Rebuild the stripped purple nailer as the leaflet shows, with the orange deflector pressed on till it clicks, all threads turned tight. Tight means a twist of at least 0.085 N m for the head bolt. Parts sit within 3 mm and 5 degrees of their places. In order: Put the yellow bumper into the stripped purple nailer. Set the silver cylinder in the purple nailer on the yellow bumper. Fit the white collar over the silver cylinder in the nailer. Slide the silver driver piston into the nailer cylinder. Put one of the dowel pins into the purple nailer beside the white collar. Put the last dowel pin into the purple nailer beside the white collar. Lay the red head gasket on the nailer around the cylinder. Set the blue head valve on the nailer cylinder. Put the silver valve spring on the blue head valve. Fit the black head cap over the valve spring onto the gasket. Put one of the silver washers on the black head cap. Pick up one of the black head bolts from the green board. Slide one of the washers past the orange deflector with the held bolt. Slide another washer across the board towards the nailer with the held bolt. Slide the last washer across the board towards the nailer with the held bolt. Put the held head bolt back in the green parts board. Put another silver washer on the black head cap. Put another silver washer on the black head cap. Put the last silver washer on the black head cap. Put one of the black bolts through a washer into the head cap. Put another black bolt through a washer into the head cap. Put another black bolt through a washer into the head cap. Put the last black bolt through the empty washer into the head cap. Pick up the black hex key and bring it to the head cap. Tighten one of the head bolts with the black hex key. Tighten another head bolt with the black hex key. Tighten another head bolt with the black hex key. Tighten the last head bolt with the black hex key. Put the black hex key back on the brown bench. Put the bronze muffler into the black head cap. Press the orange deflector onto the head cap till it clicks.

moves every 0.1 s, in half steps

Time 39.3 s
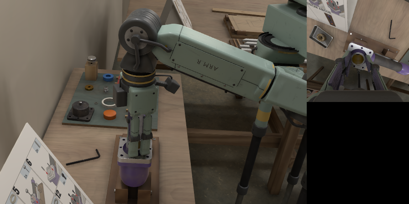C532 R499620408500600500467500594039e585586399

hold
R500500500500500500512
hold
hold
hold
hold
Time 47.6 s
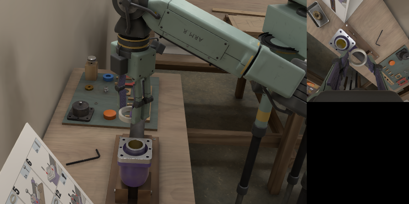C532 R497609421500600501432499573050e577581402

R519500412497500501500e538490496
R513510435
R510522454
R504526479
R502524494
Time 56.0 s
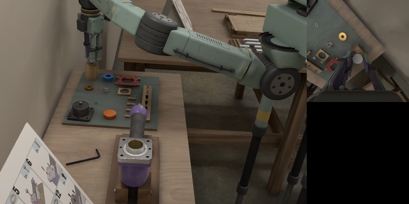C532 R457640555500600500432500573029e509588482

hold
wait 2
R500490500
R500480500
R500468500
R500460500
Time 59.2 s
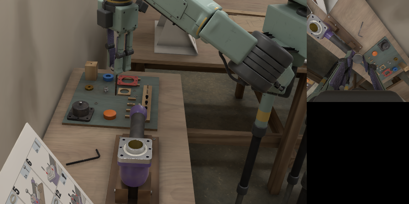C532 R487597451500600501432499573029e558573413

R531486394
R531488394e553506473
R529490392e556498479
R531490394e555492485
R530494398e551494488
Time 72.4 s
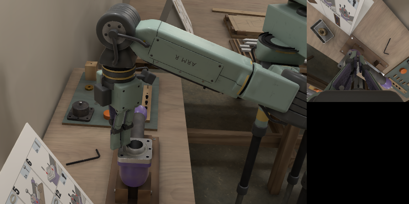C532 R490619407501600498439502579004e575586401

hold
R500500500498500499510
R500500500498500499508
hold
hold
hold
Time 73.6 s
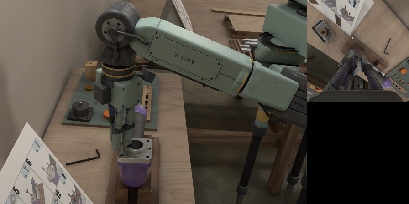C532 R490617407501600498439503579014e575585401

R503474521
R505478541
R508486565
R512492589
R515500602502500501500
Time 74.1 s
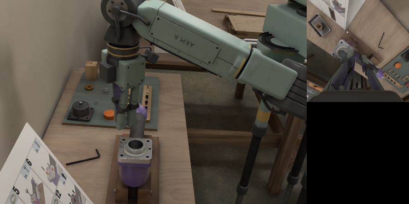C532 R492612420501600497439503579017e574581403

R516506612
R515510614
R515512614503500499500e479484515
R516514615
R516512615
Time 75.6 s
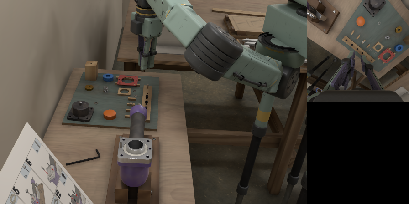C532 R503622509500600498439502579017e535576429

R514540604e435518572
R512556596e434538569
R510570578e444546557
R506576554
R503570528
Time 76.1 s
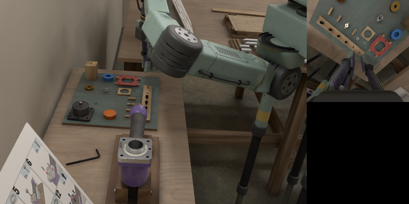C532 R507638534500600499439501580017e519585446

R501556510
R499542502
R498522499
hold
R500502500
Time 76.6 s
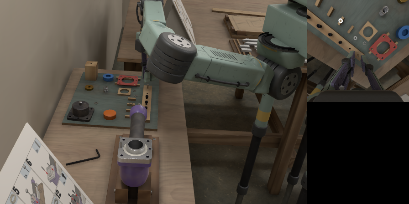C532 R507647536500600500439500580017e518589446

hold
hold
R500506500
R500514500
R500522500
R500526500501502498500
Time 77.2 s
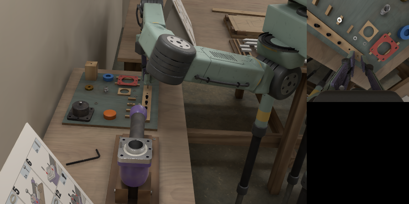C532 R507649536500600500439500580017e517590446

R500522500
R498514499500500500500
R500508500
R500508500
hold
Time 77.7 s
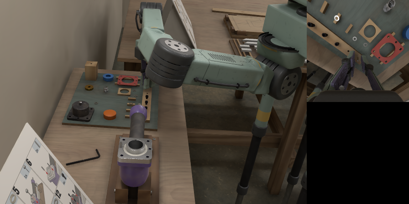C532 R507654536500600500440500580017e517592446

hold
R500500500500500500483
hold
R500500500
hold
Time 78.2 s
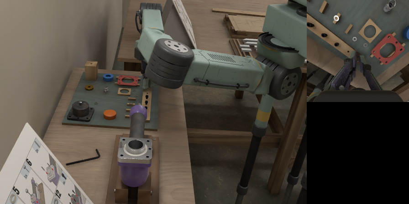C532 R507654536500600500440500580005e517592446

hold
hold
hold
hold
hold
hold
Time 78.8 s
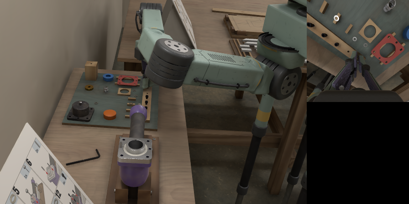C532 R507654536500600500440500580004e517592446

R500490500
R500478500
R500464500
R500452500
R499432497
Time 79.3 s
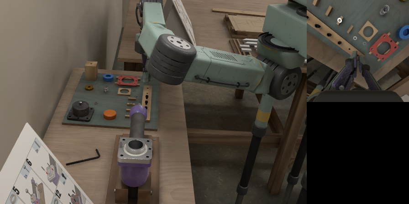C532 R507647536500600500440500580004e518589446

R499416490
R500410471
R501412451
R498424425
R499440406
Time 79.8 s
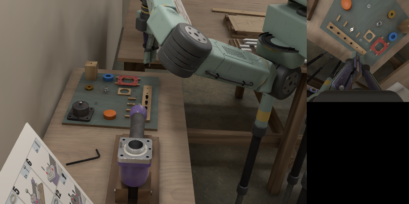C532 R507624525500600501440499580004e525581438

R499458395
R498470389
R499480387
R498486385e581498426
R499488383e588496430
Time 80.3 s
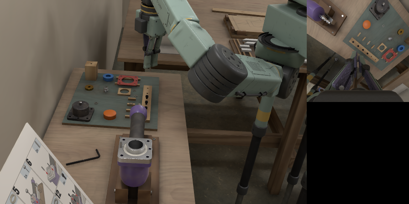C532 R506616496500600501440499580004e542583418

R498486385e590492441
R498488385e590494449
R498488385e592488457
R499488387e585490467
R499486387e577498473
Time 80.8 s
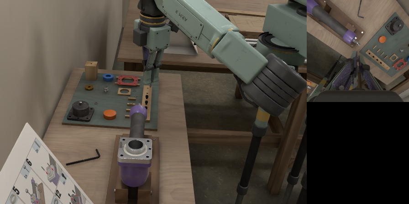C532 R506613465500600501440500580004e566582405

R499486387e574490481
R498486385e567494484
R497488386e554502487
R497490384e554490494
R497490386e547488497
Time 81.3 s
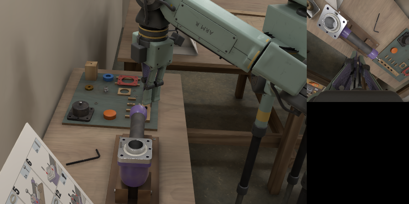C532 R506609435501600501440500580004e583580401

R499490390e532502495
R498498399e520510494
R497506408e524488504
R497514431e521488504
R499520454
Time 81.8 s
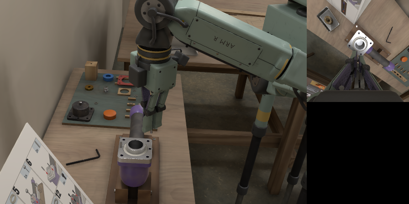C532 R506609409501600501440500580004e590579401

R497526479
R499526494
R500516500
hold
hold
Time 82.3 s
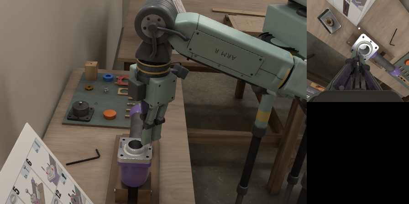C532 R506614406500600500440500580004e591582400

R499508502
R499514502
R499516502
R500514500
R500512500
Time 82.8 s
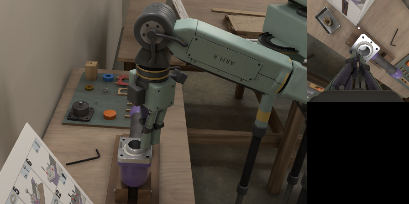C532 R506617407500600500440500580004e591583399

R500512500
hold
hold
hold
R500500500499500502510
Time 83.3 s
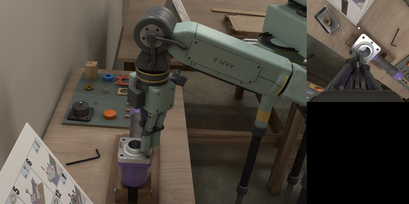C532 R506619407500600500440500580004e592584399

R500500500499500502508
hold
hold
R500496500
R500486500
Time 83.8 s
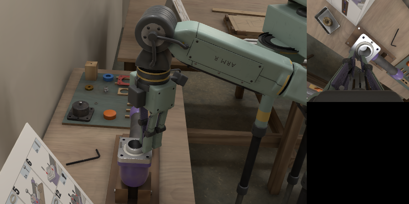C532 R506618407500600500440500580014e592584399

R500478507500496500540
R498472518500490500540
R496478540501480498540
R494488565501470498540
R491498587500458500540
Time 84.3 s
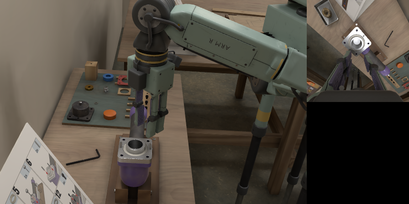C532 R505613417500600500427500568040e590579401

R489506602500450500540e485460519
R487512613502444501540e472470518
R488516614502442501535e459492509
R488518614502444501500e445510505
R486518615502444501500e434512507
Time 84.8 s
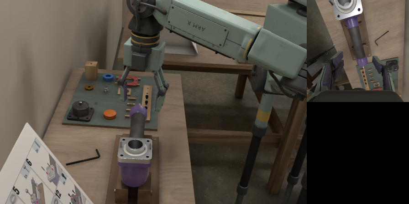C532 R502616444500600499404500528080e581574405

R487518613503444499500e429510514
R488518611503444499500e424510518
R490518612500444500500e418512523
R487518613500444500500e417506532
R487518616502444501500e413510539
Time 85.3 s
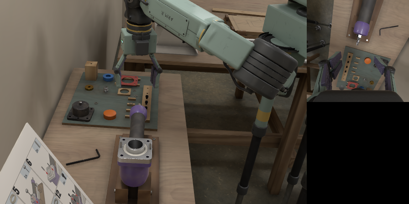C532 R498621474500600499403500476088e560576411

R488518611502444501500e414512545
R488518611502444501500e414512552
R487518613502444501500e413516561
R488518611502444501500e422508566
R488518614502444501500e424510574
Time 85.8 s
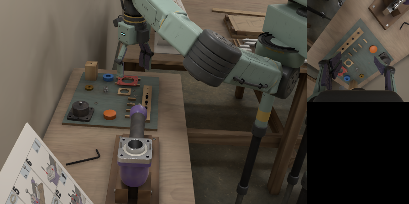C532 R495626504500600499428500431088e537578426

R488518614502444501500e429508580
R488522611502444501500e433518583
R488526611502444501500e441512588
R486534610502444501500e449508591
R487544601502448501500e450528585
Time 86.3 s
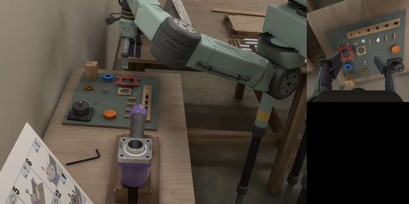C532 R491633537500600499476499403088e519581449

R489558591502456501500e457538574
R492566568502466501500e470536554
R494566539502480501500e482528531
R496556517502490501500
R498542503
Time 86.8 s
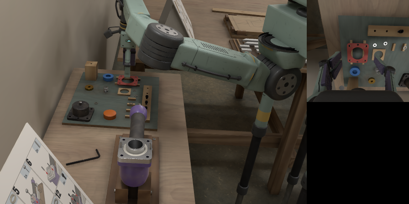C532 R490649550500600499498499400088e512589463

R499524502
R500510500
hold
hold
hold
R498510499500502500500
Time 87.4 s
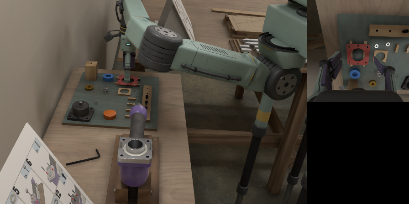C532 R490651550500600500498500400088e511590462

R499522497500504500500
R501526498
R500522500500502500500
R500516500
R500512500
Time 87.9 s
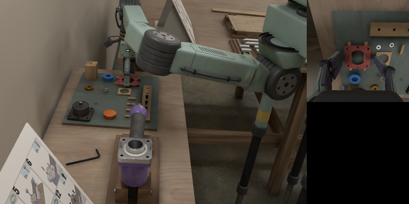C532 R490657550500600500496500400088e511593462

hold
hold
R500500500500500500474
hold
hold
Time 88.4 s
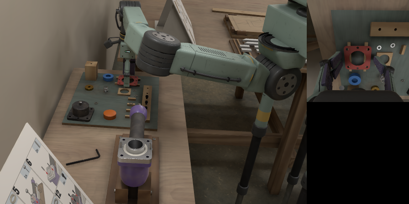C532 R490658550500600500496500400083e511593462

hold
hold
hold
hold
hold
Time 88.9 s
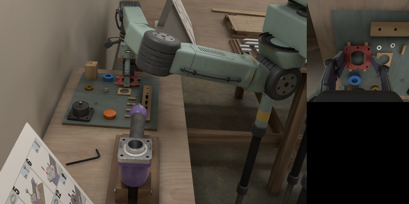C532 R490658550500600500496500400072e511593462

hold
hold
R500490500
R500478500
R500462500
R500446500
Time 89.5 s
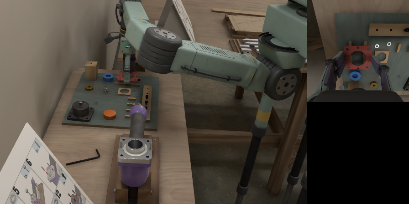C532 R490652550500600500496500400071e511591462

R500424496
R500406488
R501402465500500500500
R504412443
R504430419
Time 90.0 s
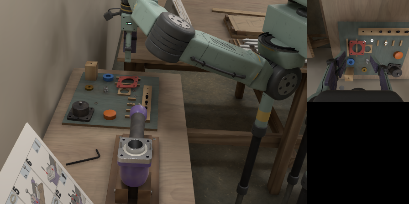C532 R490628541499600501496501400064e517581457

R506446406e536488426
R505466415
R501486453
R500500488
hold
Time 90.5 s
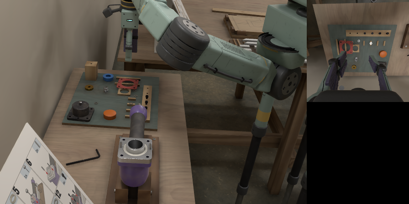C532 R491622527500600500496500400062e523579444

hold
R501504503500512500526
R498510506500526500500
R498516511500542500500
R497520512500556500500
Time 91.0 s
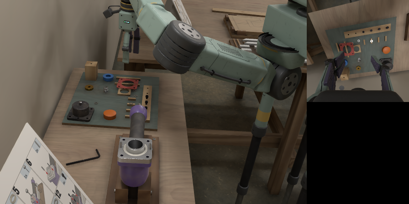C532 R491625529500600500473500404077e521581445

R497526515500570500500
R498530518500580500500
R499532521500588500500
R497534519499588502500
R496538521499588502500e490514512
